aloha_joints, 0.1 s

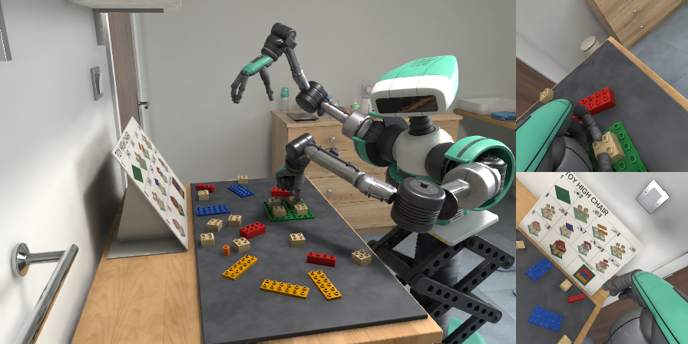R joints 143 54 -76 86 -92 103 -148, 539 -277 315, 0 -1 -100, 100 0 0, 96, tips 15 -12 123, 21 106 124, 4 106 125, -13 107 122, -28 104 102. L joints 106 23 -77 92 108 -71 -33, 484 -81 34, 1 0 -100, 20 98 1, 8, tips 17 -31 107, 18 -62 108, 7 -45 63, -10 -43 56, -22 -42 51. Torso joints 119. Base. Camera 979 949 513, -33 -89 -32, -94 35 -1
[1.850, 0.393, -1.343, 1.609, 1.886, -1.241, -0.581, 0.08, 0.017, -0.031, 0.107, 0.018, -0.062, 0.108, 0.007, -0.045, 0.063, -0.010, -0.043, 0.056, -0.022, -0.042, 0.051, 2.498, 0.934, -1.323, 1.507, -1.602, 1.799, -2.582, 1.00, 0.015, -0.012, 0.123, 0.021, 0.106, 0.124, 0.004, 0.106, 0.125, -0.013, 0.107, 0.122, -0.028, 0.104, 0.102, 0.119, 0.000, 0.000, 0.000]

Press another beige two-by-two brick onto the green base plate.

[1.848, 0.389, -1.345, 1.600, 1.889, -1.246, -0.583, 0.00, 0.018, -0.041, 0.102, 0.020, -0.053, 0.104, 0.007, -0.044, 0.063, -0.011, -0.043, 0.055, -0.021, -0.042, 0.051, 2.496, 0.934, -1.323, 1.507, -1.603, 1.798, -2.582, 1.00, 0.015, -0.012, 0.123, 0.021, 0.106, 0.124, 0.004, 0.106, 0.125, -0.013, 0.107, 0.122, -0.028, 0.104, 0.102, 0.119, 0.000, 0.000, 0.001]
